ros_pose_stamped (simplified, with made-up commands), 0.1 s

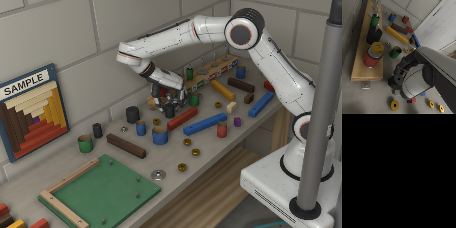R 570 198 45, 0 0 -100, -29 -96 0, 31, tips 21 39 177, 34 91 178, 9 91 178, -14 57 94, -30 55 84. Base. Camera -517 894 832, 71 -46 -54, -57 -82 -5
pose: {position: {x: 0.5696, y: 0.1979, z: 0.0449}, orientation: {x: -0.989, y: 0.146, z: -0.001, w: 0.000}}
gripper: {position: 0.0313}
thumb: {thumb_x: 0.0213, thumb_y: 0.0385, thumb_z: 0.1770}
index: {index_x: 0.0342, index_y: 0.0912, index_z: 0.1784}
middle: {middle_x: 0.0087, middle_y: 0.0911, middle_z: 0.1785}
ring: {ring_x: -0.0140, ring_y: 0.0572, ring_z: 0.0941}
little: {little_x: -0.0301, little_y: 0.0553, little_z: 0.0842}
base: {forward: 0.0000, left: 0.0000, turn_left: 0.000}

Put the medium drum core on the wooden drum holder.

pose: {position: {x: 0.5696, y: 0.1981, z: 0.0446}, orientation: {x: -0.989, y: 0.146, z: 0.000, w: 0.001}}
gripper: {position: 0.0145}
thumb: {thumb_x: 0.0228, thumb_y: 0.0553, thumb_z: 0.1725}
index: {index_x: 0.0327, index_y: 0.0860, index_z: 0.1759}
middle: {middle_x: 0.0087, middle_y: 0.0859, middle_z: 0.1754}
ring: {ring_x: -0.0140, ring_y: 0.0572, ring_z: 0.0911}
little: {little_x: -0.0296, little_y: 0.0553, little_z: 0.0817}
